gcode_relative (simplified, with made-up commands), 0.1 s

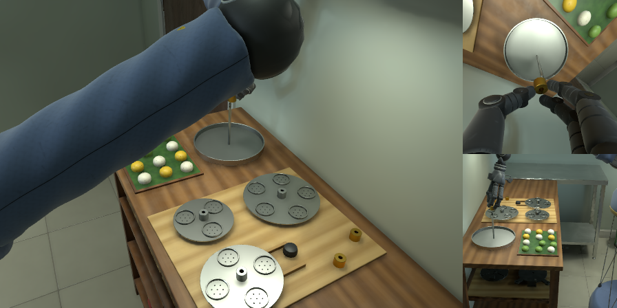R 956 -36 204, 32 21 -92, -21 97 14, 12, tips 0 -19 176, 15 22 179, -15 10 175. Base. Camera 160 -738 710, 62 54 -57, 68 -74 3

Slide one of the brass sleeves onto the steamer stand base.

G91 G1 X1.7 Y4.1 Z-0.7 A0.0 B0.0 C0.0 S0.3
